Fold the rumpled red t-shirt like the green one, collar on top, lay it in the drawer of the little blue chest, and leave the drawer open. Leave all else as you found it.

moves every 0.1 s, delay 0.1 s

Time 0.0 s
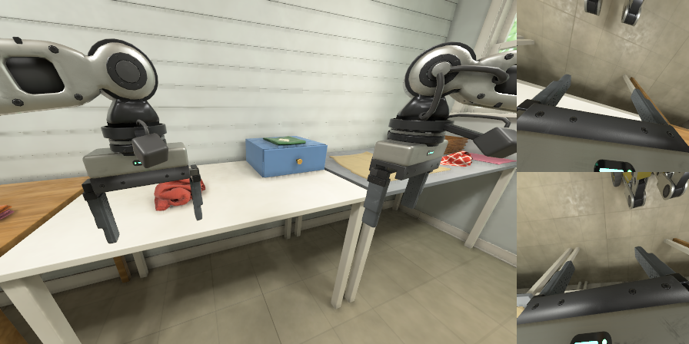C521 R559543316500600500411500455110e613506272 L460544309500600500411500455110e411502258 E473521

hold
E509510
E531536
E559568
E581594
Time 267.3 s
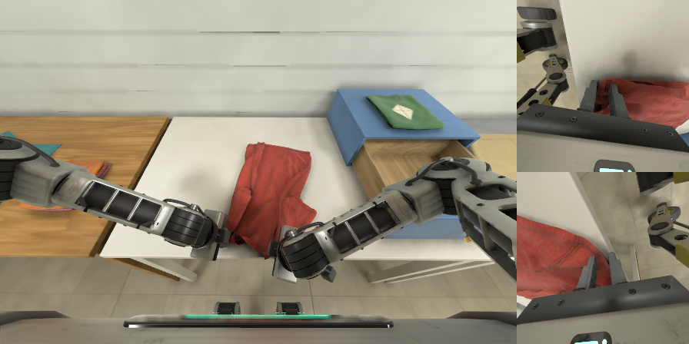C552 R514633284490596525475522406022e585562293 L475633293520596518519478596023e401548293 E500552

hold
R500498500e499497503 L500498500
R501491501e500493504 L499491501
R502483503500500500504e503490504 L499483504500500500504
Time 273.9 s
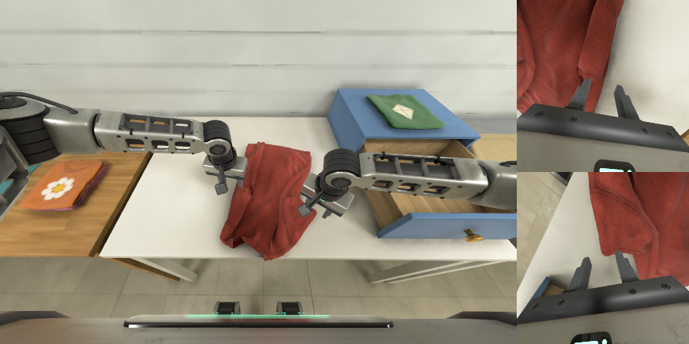C552 R543618309507599508421500561044e607551282 L479615331503599514402501519045e412539302 E500552

R501509501 L500508500499499500500
R502514500499501501500 L501513500498499501500
R502517500499501501500e499503499 L501515500498499501500
R503519501499502501500 L501517500498499500500
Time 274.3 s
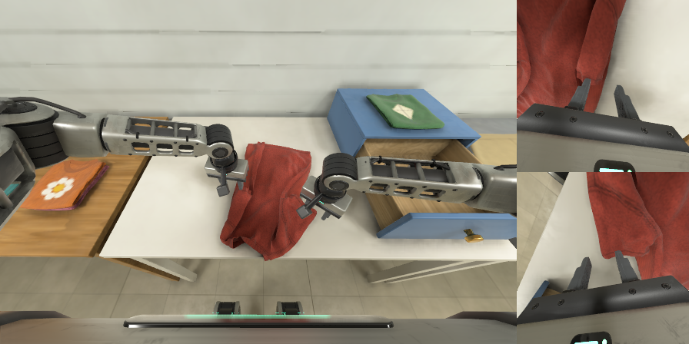C552 R544622309506600507422500562044e607553282 L479619331502599512402500518045e413540302 E500552

R502519501499502501497 L500517500498499500497
R502518500 L500517500498499500500
R502517501499501501500 L501516500498499500500
R502515501 L501513500498499500500
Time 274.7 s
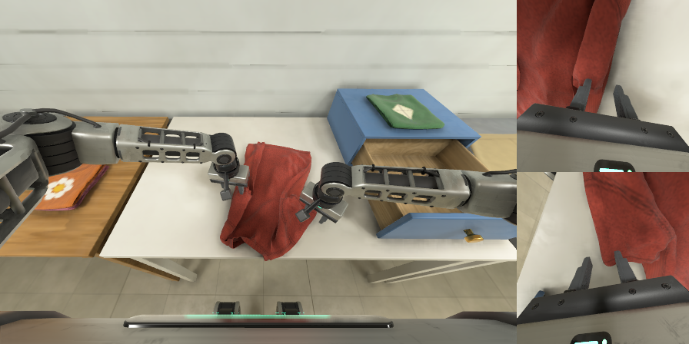C552 R545630309505600506423500564041e606555281 L479627331502600509401501517042e416545302 E500552

R501511500500501500500 L500510499
R500506500500501500500 L500505500
L500502500
hold
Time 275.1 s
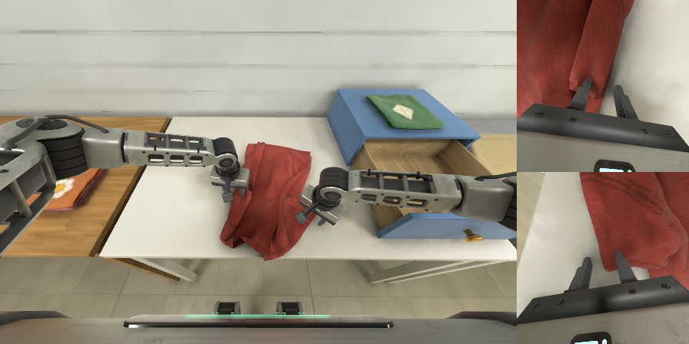C552 R545635310505600505424500565041e606557281 L480630331502600507401501516042e417547302 E500552

hold
R499500501500500500495 L501500500500500501495
R498500502500500500489 L502500500500500501489
R498500502 L503501500
R498500502500500500494 L503501499500500500494
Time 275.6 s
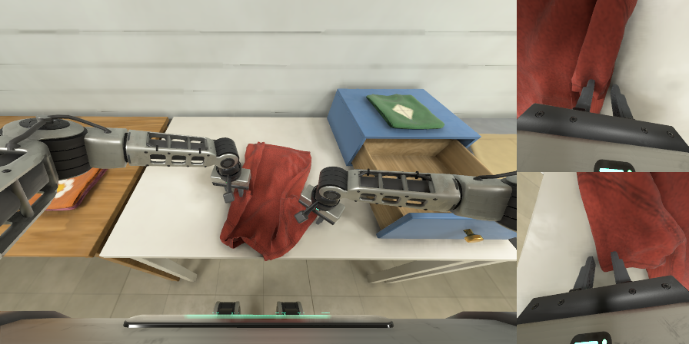C552 R545634310505600505424500565030e605557281 L480630331501600507401500516031e418547302 E500552

R498500502 L503501499
R498501502500500500494 L503500500500500500494
R497501502 L503500500
R497500502500500500494 L503500499500500499494e503497502
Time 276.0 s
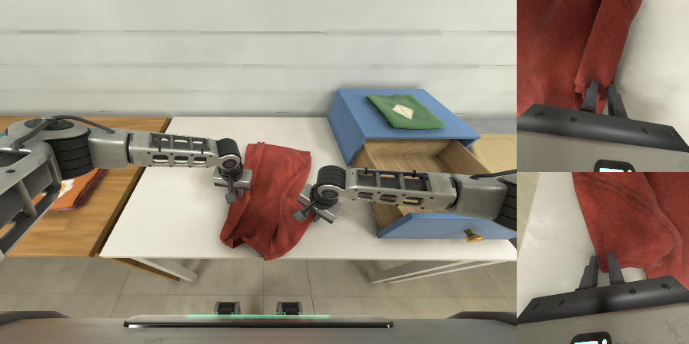C552 R544635311505600505424500565018e605557282 L481631331501600507401500516019e419548303 E500552

R498500502 L503500499
R498500502500500500496 L503500500500500500496
R497500502 L503500500
R498500502500500500495 L503500499500500500495
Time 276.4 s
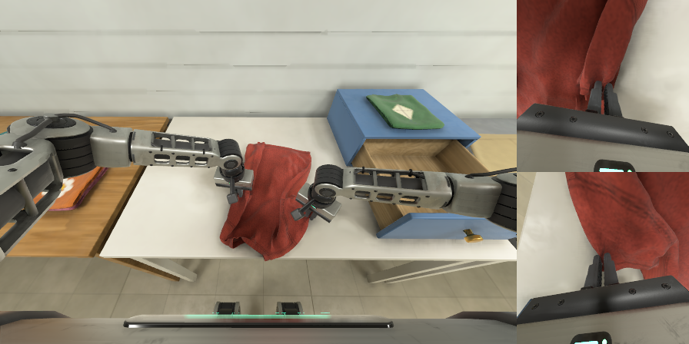C552 R543635312505600505424500565006e604558282 L483631331502600507401501516007e420547303 E500552

R498500502 L503500499
R498500502 L503500500
hold
L501500500
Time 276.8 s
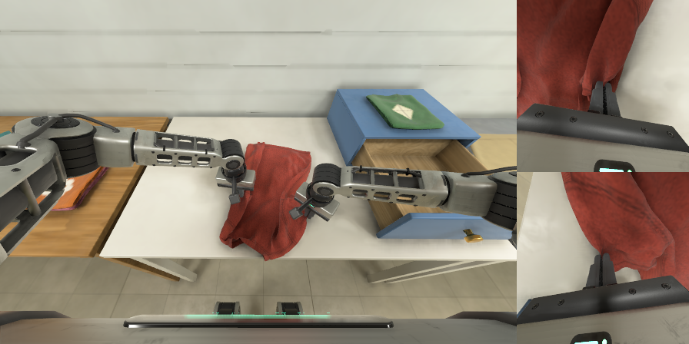C552 R542635312505600505424500565002e603558283 L484631331502600507401500516003e421547303 E500552

hold
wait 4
R500497499500501500500 L498494500500498500500
R501494499 L495486500500496500500
R502490498500502500500 L493480499500495500500
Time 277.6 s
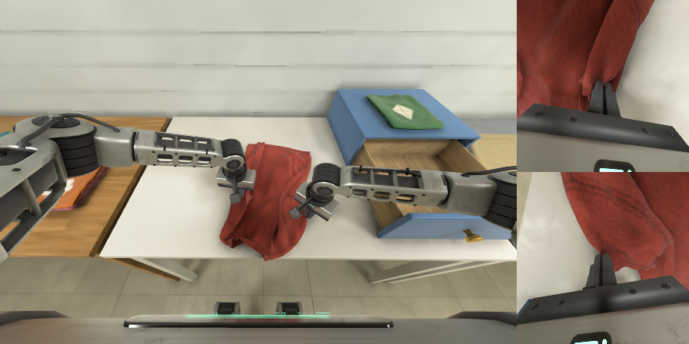C552 R542634312505600505425500566002e603558283 L484630330502600507401500515003e421547303 E500552

R503488498500503500500 L492478499499494500500
R503488498500503500500 L491478499499493500500
R503489497500503500500 L490479500500492500500
R504490495500503500500 L486483498500491500500
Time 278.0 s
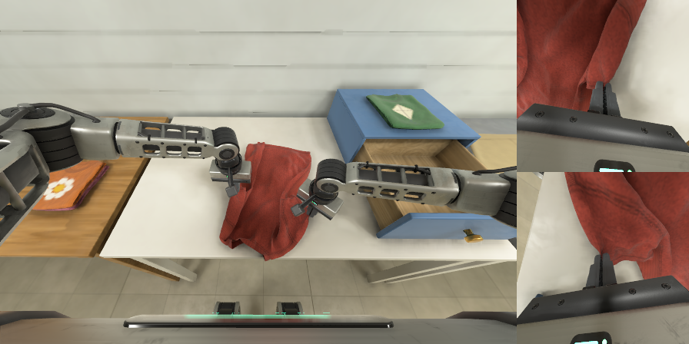C552 R543630312505600505427500568002e605556282 L480621330501600507400501506003e416543303 E500552

R506491493500504500500 L483486497500490500500
R507492491500506500500 L480488495500489500500
R507492490500506500500 L477489495500488500500e481490491
R508493489500506500500 L476490494500488500500
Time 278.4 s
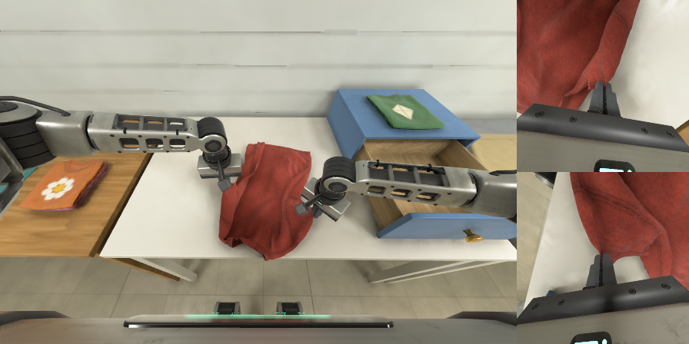C552 R545625309505600505432500573002e608554280 L473614329500600507400501491003e409539300 E500552

R508493489499506500500 L477491494499488500500
R507494490499506500500 L478492494499488501500
R507495490500506499500e507494495 L479494494500488501500
R506497489500505499500 L482498493500489500500
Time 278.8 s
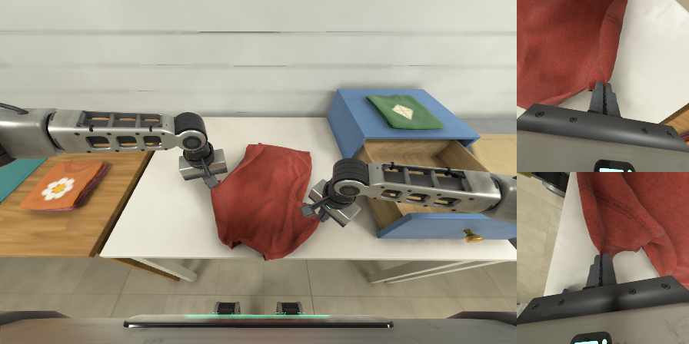C552 R548622304505600504438500579002e611553276 L463610326499600507404501473003e400536295 E500552

R505498490500505500500 L485503492500489500500
R504499490500505500500 L487507492500489500500
R504499490500505500500 L487508491500489500500
R504499489500504500500 L487509490500489500500
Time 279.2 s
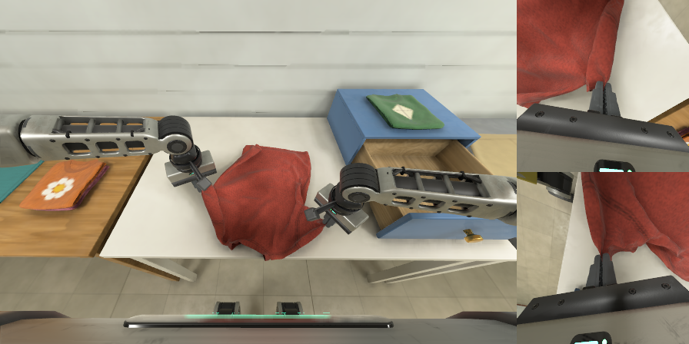C552 R551621300506600504445500583002e614551274 L456611323498600507410501457003e394536290 E500552

R504499489500504500500 L487510490500489500500
R504499489500505500500 L488509491500489500500
R504499490500504500500 L489509492500489500500
R504499491500504500500 L490509492500490500500
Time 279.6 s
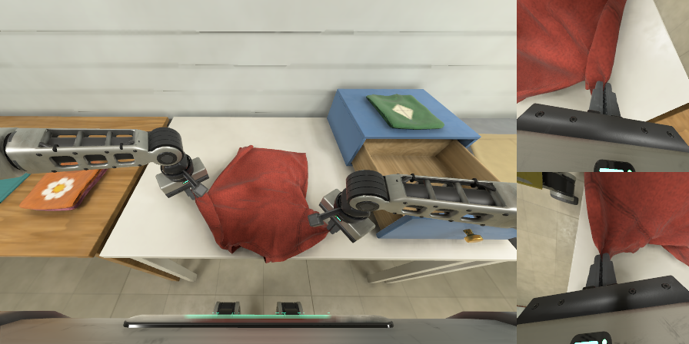C552 R552621295506600503450500587002e616551271 L451615319497600506418501443003e390538286 E500552

R503499492500504500500 L491508493500492500500
R502499493 L492507494500493500500
R502500494499502500500 L493506495500494500500
hold
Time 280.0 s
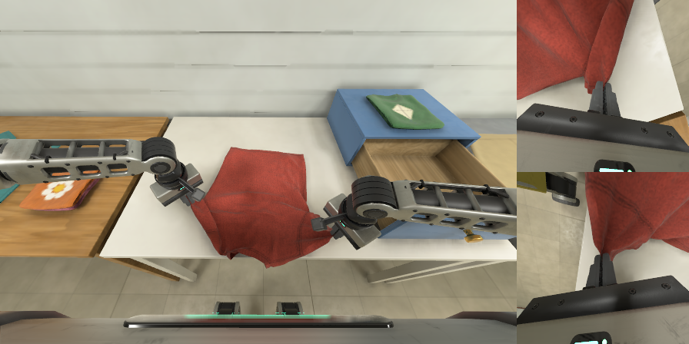C552 R554620291506600503455500589002e617550268 L447618316496600506426501433003e388540283 E500552

R501500499
L500500500
hold
hold
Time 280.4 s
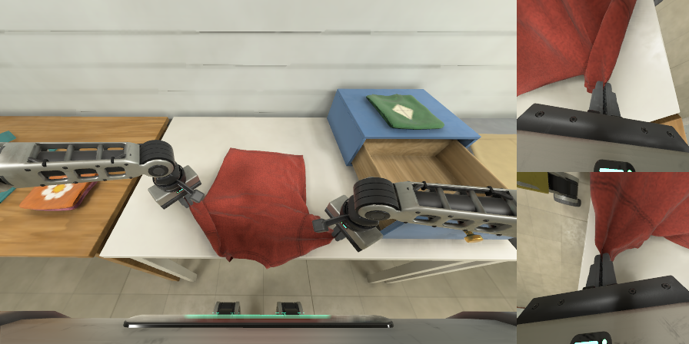C552 R554620290506600502456501590002e618550268 L446619315496600506428501431003e387540282 E500552

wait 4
R500503500 L499504500
R501507500 L499508500e502501502
R501511501 L499511500e503501503
R501513501 L498513501
R501515501 L497515501
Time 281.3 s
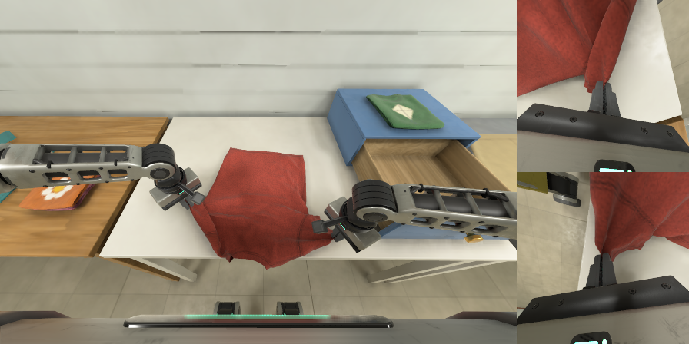C552 R554623291506600502456501590002e618551268 L445622315496600506428501431003e388540283 E500552

R502515501 L498516501
R502514501501500500500 L498515501
R501513500 L498514500
R501511500 L498512500
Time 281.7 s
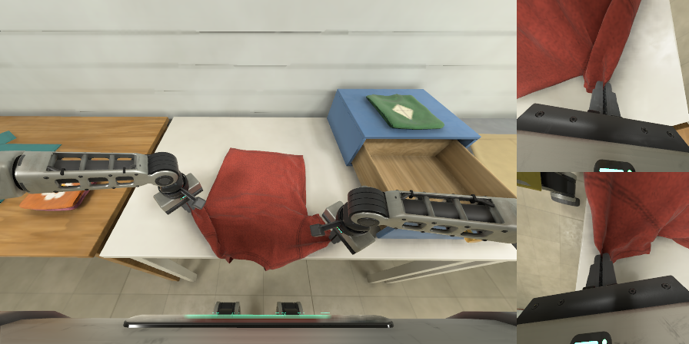C552 R555630291506600503456500590002e617554267 L444629316496600506428501431003e389543283 E500552

R501509501 L499509500500500500510
L499505500500500500509
hold
R500500500 L500500500
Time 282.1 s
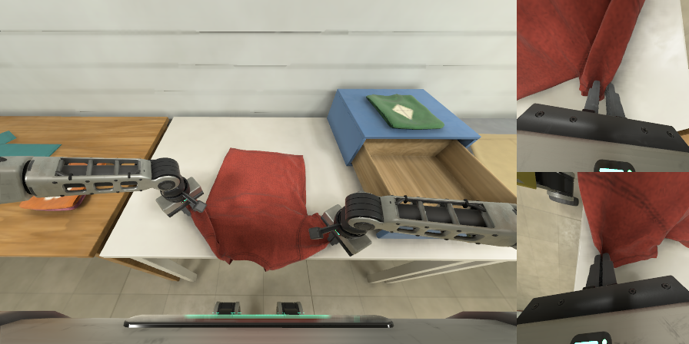C552 R555633291506600503456500590002e616555267 L444633316496600506428501431012e389545283 E500552

L500500500500500500512
hold
hold
L500499500
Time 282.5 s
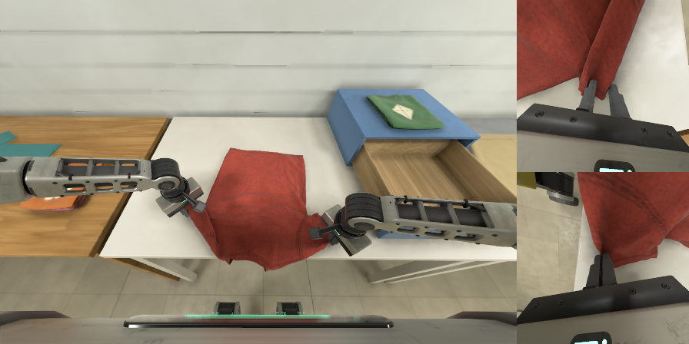C552 R555633291506600503456500590002e616555267 L444633316496600506428501431024e389545283 E500552

L500499500500499500512
hold
L500499500
L502494501
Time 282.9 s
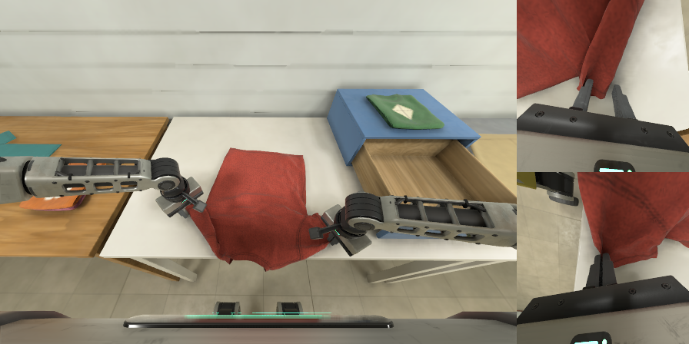C552 R555633291506600503456500590002e616555267 L444633316496600506428501430036e389545283 E500552

L503488501
L505484501
L506481502500500500503
L506480502
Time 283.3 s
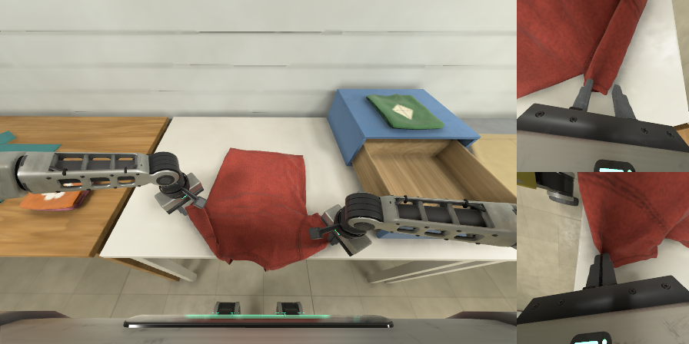C552 R555633291506600503456500590002e616555267 L445627316496600506428501430036e389543283 E500552

L505480502500500500503
L505483501e501490504
L504486501
hold
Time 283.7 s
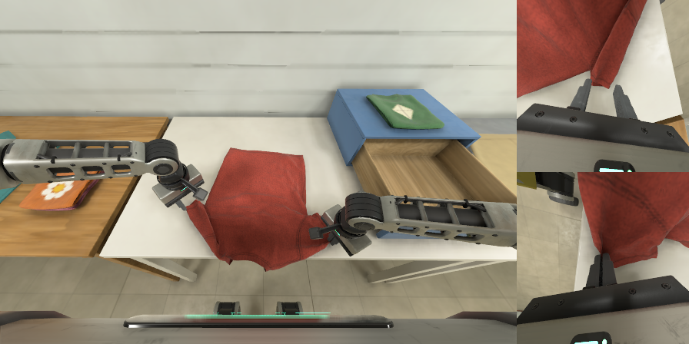C552 R555633291506600503456500590002e616555267 L448619317496600506428501430041e389540284 E500552

L501498500
hold
hold
L502504500500502500500
L504509500500503500497
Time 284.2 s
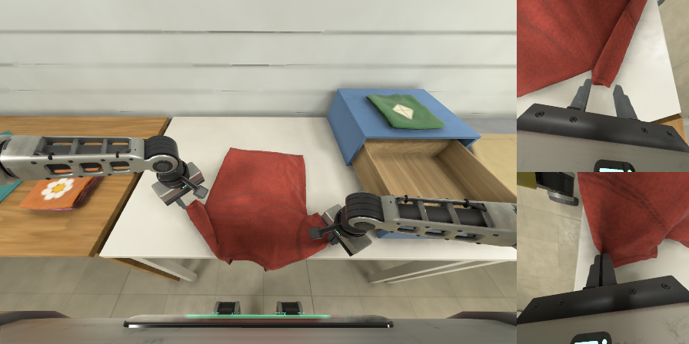C552 R555633291506600503456500590002e616555267 L448618317496600506428501430041e389539284 E500552

L506513499500503500500
L507515499500504500500
L507516499500504500500
L507517499500504500500
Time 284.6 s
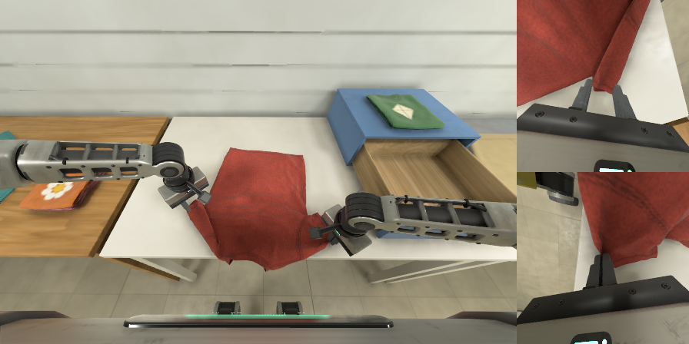C552 R555633291506600503456500590002e616555267 L450623317496600506425501434038e391541286 E500552

L508516499500505500500
L507515499500505500500
L506513500500503500500
L505510500500502500500
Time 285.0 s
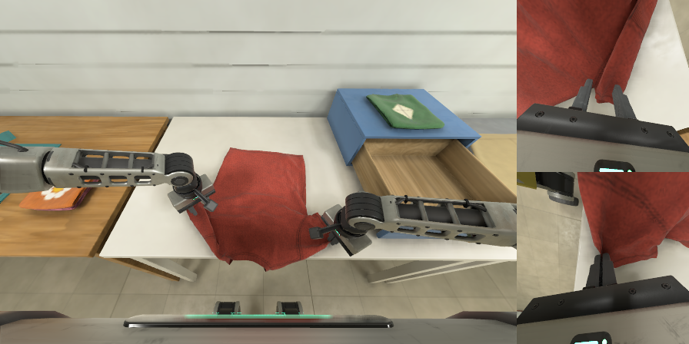C552 R555633291506600503456500590002e616555267 L453630316496600506420501440038e395545288 E500552

L503506499500502500500
hold
L500500500
hold
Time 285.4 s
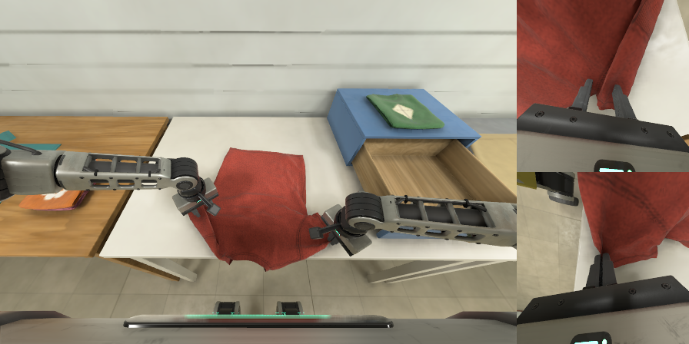C552 R555633291506600503456500590002e616555267 L455633316496600506419501442038e396547289 E500552

L500499500500500500493
L499500500
L498500499500500500494
L497500498
L497500498500500500494
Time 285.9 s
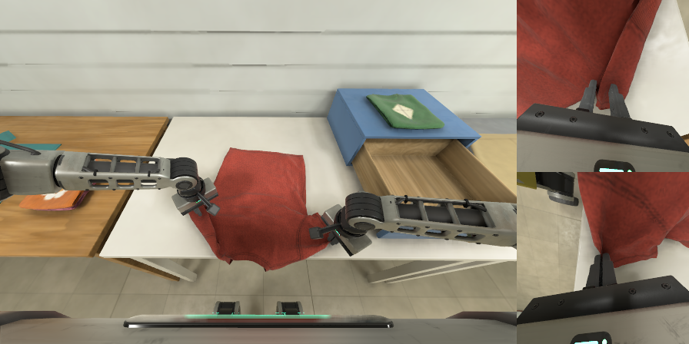C552 R555633291506600503456500590002e616555267 L455632316496600506419501442024e396547289 E500552

L497501498
L498501498500500500494
L498500498
L498500498500500500496
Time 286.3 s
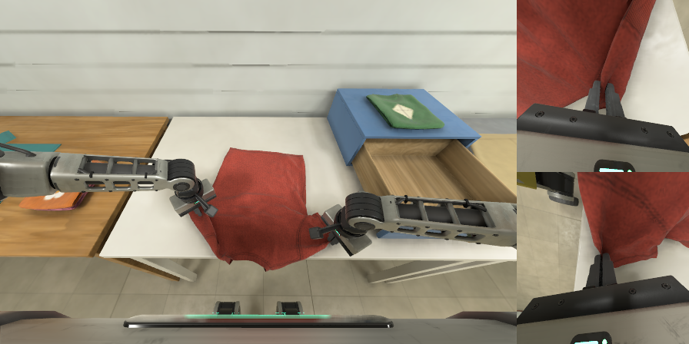C552 R555633291506600503456500590002e616555267 L453633315496600506419501442012e395547288 E500552

L498500498
L498500498500500500495
L497500499
L497500499
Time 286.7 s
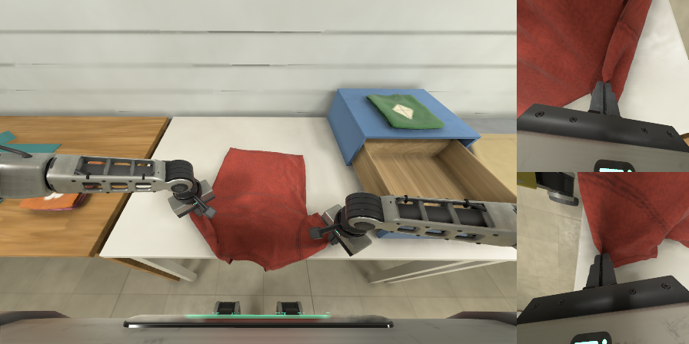C552 R555633291506600503456500590002e616555267 L452633314496600506419501442003e394547287 E500552

hold
hold
hold
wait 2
L499495499501499499500
